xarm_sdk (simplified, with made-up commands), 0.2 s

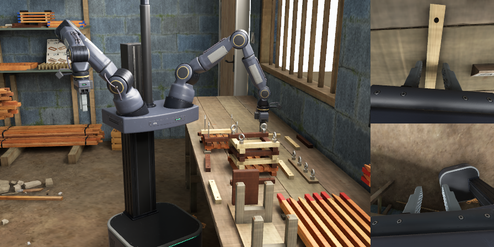R 241 -466 283, 0 0 -100, -99 16 0, 38. L 354 496 28, 0 -1 -100, 79 -62 0, 38. Base. Camera 1863 -1065 670, -79 55 -27, 57 82 -1
right.set_servo_cartesian([240.8, -465.8, 282.9, -179.8, 0.1, -99.3])
right.set_gripper_position(292)
left.set_servo_cartesian([353.9, 495.6, 27.7, 179.9, 0.3, 52.0])
left.set_gripper_position(292)
base.move(0.0, 0.0, 0.0)

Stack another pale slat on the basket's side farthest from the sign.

right.set_servo_cartesian([240.7, -465.9, 282.8, -179.9, 0.2, -99.3])
left.set_servo_cartesian([353.7, 495.7, 19.0, 179.8, 0.1, 52.1])
